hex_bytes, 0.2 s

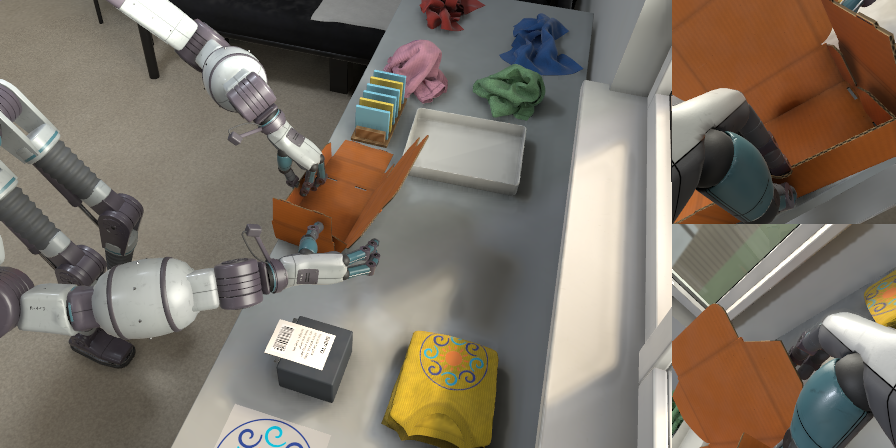R 18 981 820, 40 31 86, 91 1 -42, 103, tips 22 -4 153, 30 120 154, 5 120 155. L -79 1055 1036, 1 100 -1, -95 1 33, 0, tips 20 -45 152, 27 -62 154, 6 -65 153. Base. Camera 1830, 0 75 66, 100 0 0

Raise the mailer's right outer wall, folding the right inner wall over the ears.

7F3811801800800800221800800800800800800800800800800800800800800800FFF80080080080B7F3809800800800800800800
